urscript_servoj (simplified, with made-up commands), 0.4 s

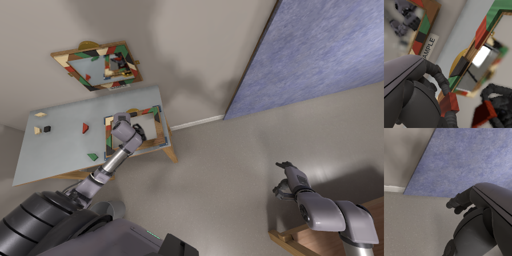R joints -7 56 128 -141 72 -148, 396 -305 140, 0 0 -100, 100 0 0, 96, tips 15 -12 123, 26 105 124, 5 106 125, -16 106 122, -40 102 103. L joints -20 29 115 -20 -78 44, 339 510 55, -16 40 -90, -82 -56 -10, 13, tips 16 -26 108, 22 -63 110, 5 -45 62, -12 -43 56, -28 -40 51. Torso joints 528. Base. Head 25 67. Camera 213 25 757, 35 17 -92, 42 -91 0
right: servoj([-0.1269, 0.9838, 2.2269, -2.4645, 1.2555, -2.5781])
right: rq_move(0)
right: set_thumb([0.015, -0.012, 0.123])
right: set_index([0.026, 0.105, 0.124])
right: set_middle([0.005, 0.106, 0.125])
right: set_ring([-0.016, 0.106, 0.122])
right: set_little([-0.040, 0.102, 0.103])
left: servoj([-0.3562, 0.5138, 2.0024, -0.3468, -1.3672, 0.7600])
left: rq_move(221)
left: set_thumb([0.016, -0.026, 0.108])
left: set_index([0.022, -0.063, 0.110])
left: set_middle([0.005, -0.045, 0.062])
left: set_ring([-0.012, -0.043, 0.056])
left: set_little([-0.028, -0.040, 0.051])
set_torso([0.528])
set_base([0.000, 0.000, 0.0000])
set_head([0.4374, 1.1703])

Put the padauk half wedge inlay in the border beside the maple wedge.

right: servoj([-0.1258, 0.9773, 2.2270, -2.4664, 1.2572, -2.5807])
left: servoj([-0.3854, -0.0055, 2.0904, -0.8243, -1.4908, 0.7031])
left: rq_move(255)
left: set_thumb([0.018, -0.037, 0.104])
left: set_index([0.021, -0.050, 0.103])
left: set_little([-0.027, -0.040, 0.051])
set_head([0.4358, 1.1701])
